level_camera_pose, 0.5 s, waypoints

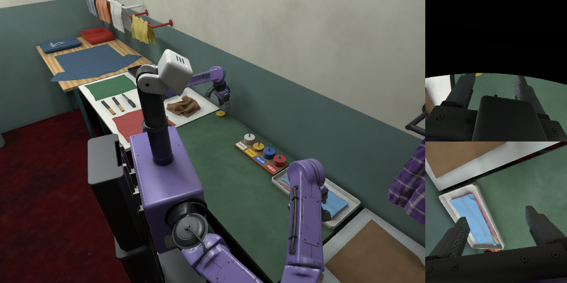R 281 703 519, 28 94 20, -85 34 -41, 93. L 43 797 1291, 18 98 9, 48 0 -88, 66. Base. Camera 887, -2 63 78, 100 3 0
R570676380528594520415534459093 L511699573518598509548500412066 B500500500

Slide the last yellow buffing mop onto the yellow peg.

L505713583518598511550500413066
